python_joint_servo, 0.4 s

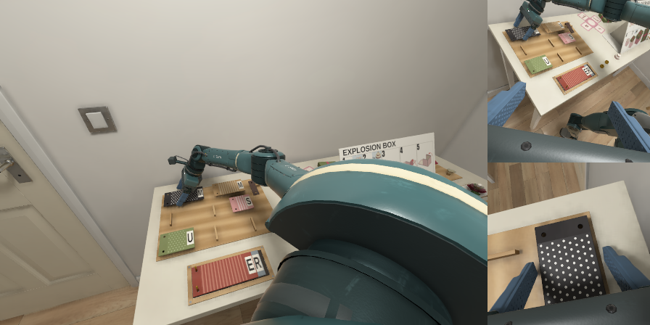R joints 60 40 -67 42 -76 59 -67, 624 -346 25, 32 44 -84, 80 -59 -1, 88. L joints 48 35 -25 130 -85 87 0, 345 49 337, 3 -79 -61, -98 -15 14, 110. Torso joints 449. Base. Camera 83 -70 570, 50 -65 -57, -79 -61 0
right.servo_j([1.052, 0.699, -1.178, 0.725, -1.320, 1.026, -1.165])
right.gripper.move(0.088)
left.servo_j([0.846, 0.604, -0.433, 2.265, -1.486, 1.523, -0.002])
left.gripper.move(0.110)
torso.move(0.449)
base.move(0.000, 0.000, 0.000)

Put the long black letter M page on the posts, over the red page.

right.servo_j([1.053, 0.698, -1.177, 0.722, -1.318, 1.028, -1.162])
right.gripper.move(0.069)
